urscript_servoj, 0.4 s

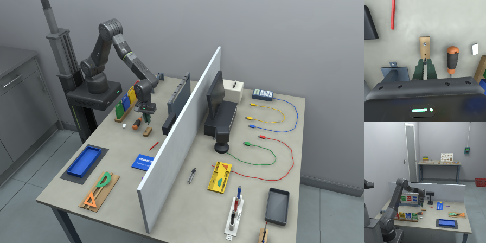R joints 20 49 72 0 59 -114, 579 -259 81, 0 0 -100, -100 -8 0, 8. Torso joints 485. Base. Camera 1281 -1401 1162, -30 71 -64, 93 36 -4
servoj([0.3502, 0.8559, 1.2588, 0.0003, 1.0263, -1.9983])
rq_move(237)
set_torso([0.485])
set_base([0.000, 0.000, 0.0000])

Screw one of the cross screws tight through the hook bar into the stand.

servoj([0.3459, 0.7290, 1.1694, 0.0007, 1.2420, -2.3233])
rq_move(254)
